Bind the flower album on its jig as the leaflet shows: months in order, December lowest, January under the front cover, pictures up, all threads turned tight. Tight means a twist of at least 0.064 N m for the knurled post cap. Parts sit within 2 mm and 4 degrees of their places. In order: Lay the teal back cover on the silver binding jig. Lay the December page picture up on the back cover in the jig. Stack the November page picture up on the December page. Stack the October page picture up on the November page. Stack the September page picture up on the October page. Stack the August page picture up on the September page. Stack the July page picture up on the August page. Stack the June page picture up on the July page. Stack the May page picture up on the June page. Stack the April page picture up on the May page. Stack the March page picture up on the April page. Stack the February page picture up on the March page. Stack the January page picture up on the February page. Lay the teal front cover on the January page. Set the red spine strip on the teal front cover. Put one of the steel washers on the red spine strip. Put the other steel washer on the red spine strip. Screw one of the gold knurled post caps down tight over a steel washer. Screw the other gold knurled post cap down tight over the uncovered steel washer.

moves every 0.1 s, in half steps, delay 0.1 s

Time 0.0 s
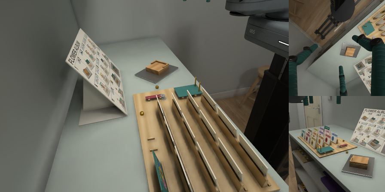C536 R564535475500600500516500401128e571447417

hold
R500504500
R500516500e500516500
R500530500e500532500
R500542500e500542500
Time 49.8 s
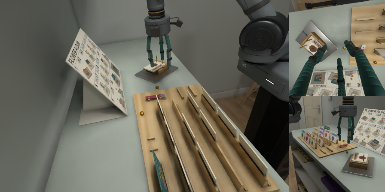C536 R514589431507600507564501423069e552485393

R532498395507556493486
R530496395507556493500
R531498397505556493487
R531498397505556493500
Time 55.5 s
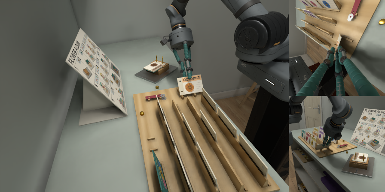C536 R539600415509576436409532526018e553501426

R494532529
R496536529500500500506
R496530531
R496518531502500502515
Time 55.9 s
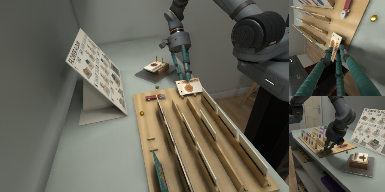C536 R538606420509576436409533526031e551506431

R497490525
R498466514504502499520
R500464502512508498500
R502476488520514497516
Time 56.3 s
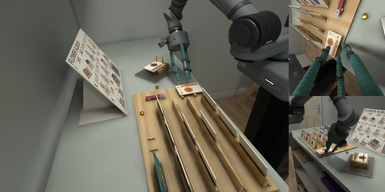C536 R538604426509577437409532527052e551505433

R507490477530522496500
R508500471538528497520
R510504468542530496500
R510502470544530494516
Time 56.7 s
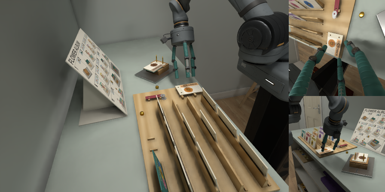C536 R539602421502589454416526547075e558495417

R510502470543530492500
R508502471542528494517
R509504475538526495500
R507504479532522496500
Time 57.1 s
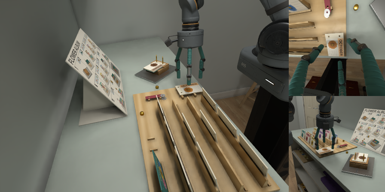C536 R541602415499599484430510571098e568486394

R502512488520514497500
R499518496
R500514500
hold
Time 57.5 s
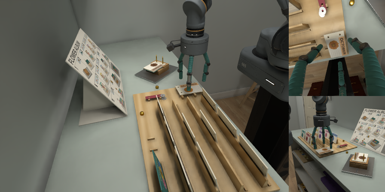C536 R542605412500600500439500579100e570485386

hold
hold
hold
R500516502
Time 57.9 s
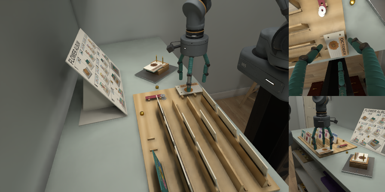C536 R542605411500600500439500579100e570485386

R502532500502500500495
R500532498
R496524499e491518507
R496512499
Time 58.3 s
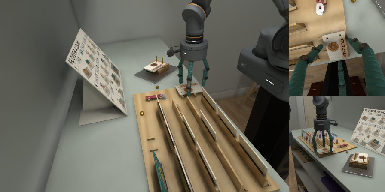C536 R542611411500600500439500579095e567488389

R500504500
hold
R500500500500500500481
hold
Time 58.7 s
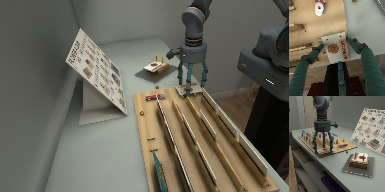C536 R541612411500600501439500579095e567489389

hold
hold
hold
hold
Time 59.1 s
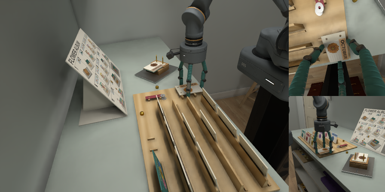C536 R541612411500600501439500579088e567488389

hold
hold
R500482500
R500462500
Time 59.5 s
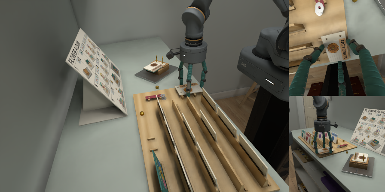C536 R541612411500600501439500579087e567488389

R500438500
R500422500
R500416500
R500420500
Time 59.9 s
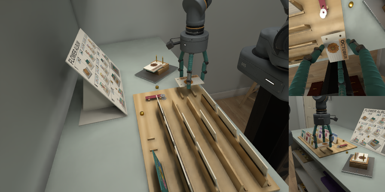C536 R541599411499600501439499579087e573482383

R500438500
R500458500
R500478500
R500494500
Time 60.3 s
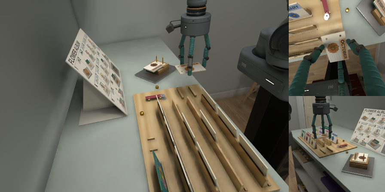C536 R541585411500600501439499579087e579478377

hold
hold
R493500509500480500500
R485500520500458500500
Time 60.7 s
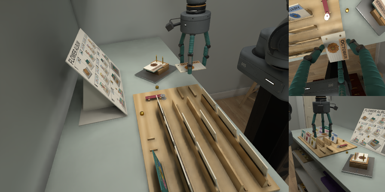C536 R541585412500600501437500578087e579478377

R478500531500438500500
R475500538500424500500
R473500538500418500500
R471500540500418502500
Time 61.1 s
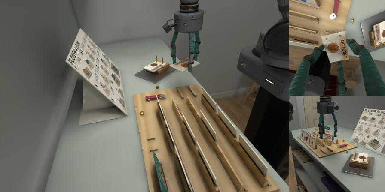C536 R536585420500600500405500530087e572480383

R471500540500418502500
R471498540500418500500
R473498538500418500500e477516527
R473500538500416500500
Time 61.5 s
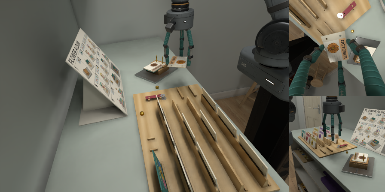C536 R529584428500600500405500469087e566483390

R473500540500416502500
R471500540500418502500
R471500540500418500500
R473500538502416500500
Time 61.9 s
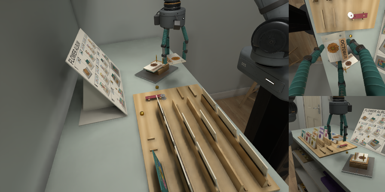C536 R524584436500600500436500423087e562485395

R471500540500416502500
R473500540500418502500
R473500540500418500500
R473500540502416500500
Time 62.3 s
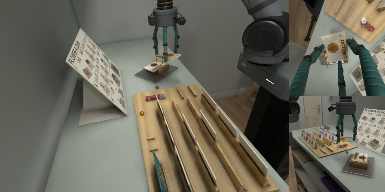C536 R518584445500600500493500400087e556487402

R471500538500416502500
R471500538500418502500
R471500540500418502500
R473500540500418500500e476520533
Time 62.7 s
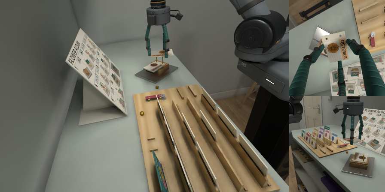C536 R512584453500600500554500416087e550489410

R473500540502418500500
R473504538502420502500
R478524531500436502500
R485542522500456502500
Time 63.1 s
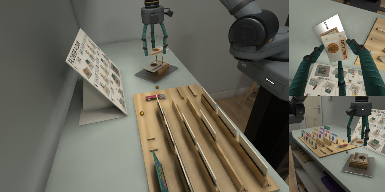C536 R506585462500600500592500461087e545493418

R493544509500478502500
R498532502
R500516500502500500500
R500506500
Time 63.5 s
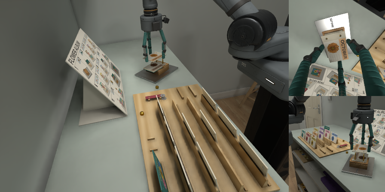C536 R505594464500600500597500475087e542497422

hold
hold
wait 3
R498504500500498500500
R498508500
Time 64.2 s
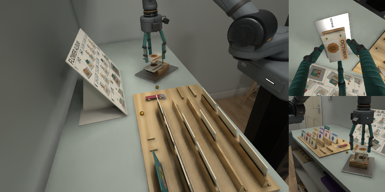C536 R505594464500600500597500475087e541497422

R498514500498500500500
R500520500
R500528502500500500500
R500534500
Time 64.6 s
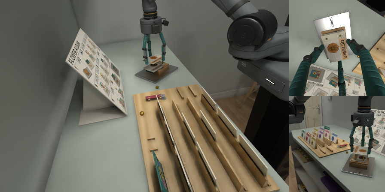C536 R505598464500600499597500476087e540499423

R500534500
R500530500
R500518500
hold
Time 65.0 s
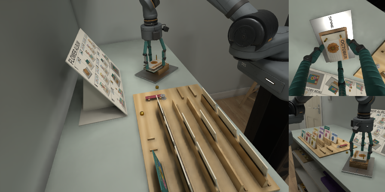C536 R505605464500600499597500475087e539502424

hold
R500500500500500500511
R500500500
hold
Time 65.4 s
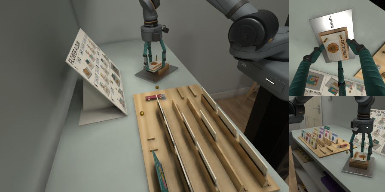C536 R505605464500600500597500476090e539502424

hold
hold
hold
R500478500
R501452496500502500497
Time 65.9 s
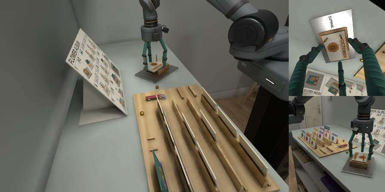C536 R505605464500600500597500476098e539502424

R501434478502508500500
R502432451502514498492
R503454415503526496500
R505482386505536495491
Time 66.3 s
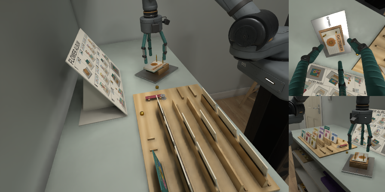C536 R505591457501600501595500468089e543493413

R505498372505540495500e517486405
R505500372505540495491e518488409
R505498374505540495500e515492415
R505498374503540496491
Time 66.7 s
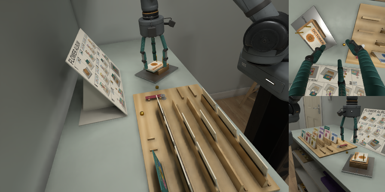C536 R505590433504600504583500444080e547490398

R507498372503542496500
R505498372505542495491
R503498372505540495500
R503498372503540496491
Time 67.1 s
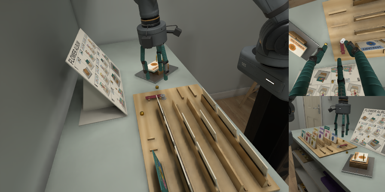C536 R506589405508599507562500421067e550489380

R505498374503540496500
R505498374504540497491
R505498374506540497500
R505498372505542495491e498520438
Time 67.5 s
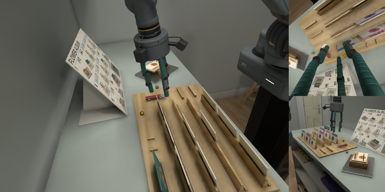C536 R507589374514599508532503405052e551490363

R503500372504542497500e494526438
R503500374504540497491e492526441
R505498374504540497500e488528441
R503498372504540497491e486530441
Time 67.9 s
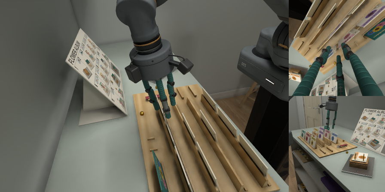C536 R508588349519598508505507400042e549495352

R503498374504540497500e484534442
R504498378504538497494e480538442
R502500397502534498500e484538454
R501504421500526498500
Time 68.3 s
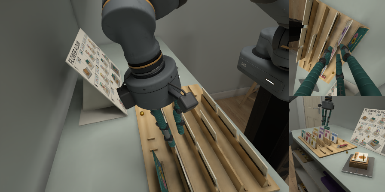C536 R509588322523597506476512404030e546503339

R502514457500514500500
R504520487498506500500
R504514499
hold
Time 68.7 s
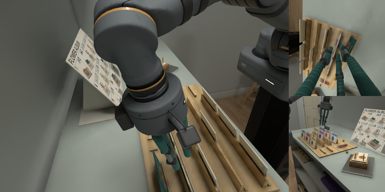C536 R510591310525597504464513408030e544508333

R498500500
hold
hold
R500516500498500500500
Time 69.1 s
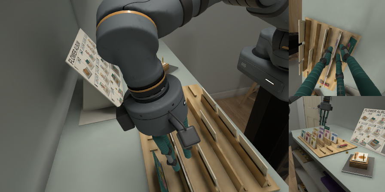C536 R510591311525597503464512408030e544508334

R502532500496500501490
R508534499
R510528501498500502500
R508514501
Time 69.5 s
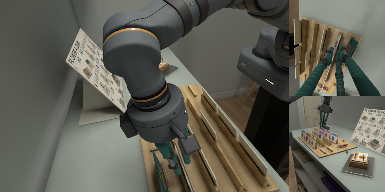C536 R511598311524597502464510407020e545509333

hold
hold
R498502500500500500480
hold
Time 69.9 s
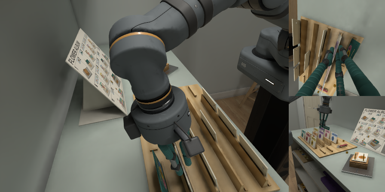C536 R511598311523597501463510407020e546509333

R500500500
hold
hold
hold
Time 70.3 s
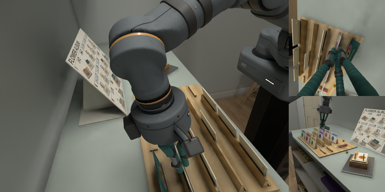C536 R511598311524597501463510407008e546509333

hold
hold
hold
hold
R500480500
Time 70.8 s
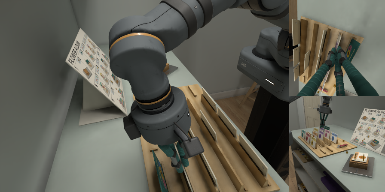C536 R511598311524597501463510407007e546509333

R500456500
R500428500
R503410506500502498500
R511420535497514496500
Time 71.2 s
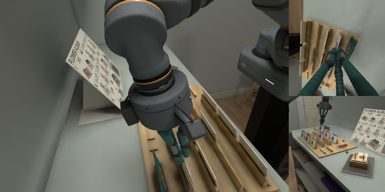C536 R511587311523597501463510407007e547505335

R519444568495528491500
R529472595492540487500
R531494609492546485500e520472574
R531506613492548483500
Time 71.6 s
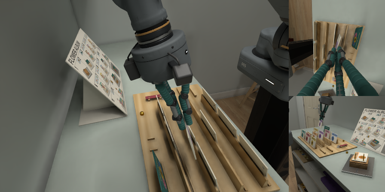C536 R517577330528595488440508421007e553493350

R533506613494548483500
R531506613494548485500
R529506613492548485500
R529506613492548485500
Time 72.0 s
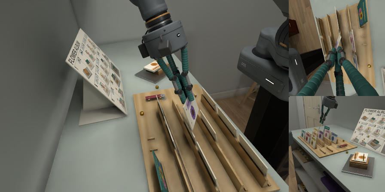C536 R524578354531591470416511447007e556489367

R529506613492546485500
R529506613492546485500
R527506613492548485500
R527506613492548485500e502512587
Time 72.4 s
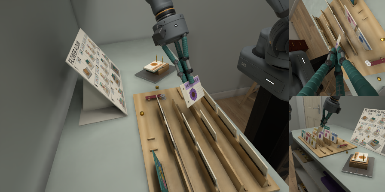C536 R530579379526585454404518479007e557488385

R527506613492546485500
R527504611492546485500
R527508609492546487500
R524530600492542489500
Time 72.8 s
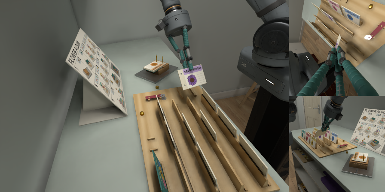C536 R536580400517580442404526508007e557491401

R519554582495534491500
R510570547499518494500
R502574516502506498500
R500560498e494538513
